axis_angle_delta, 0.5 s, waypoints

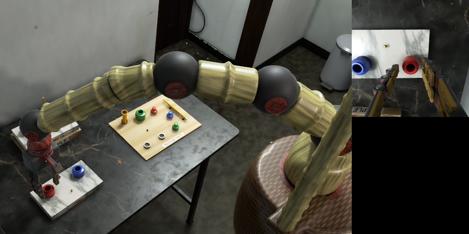R 558 584 819, 1 1 -100, -15 99 1, 50. Base. Camera -181 818 1899, 49 -50 -71, -63 -77 11

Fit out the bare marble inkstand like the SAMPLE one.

position: 0.6 -5.5 9.1; rotation: -0.04 0.01 -1.00 4.0; gripper: 3.1
base: 0.0 0.0 0.0
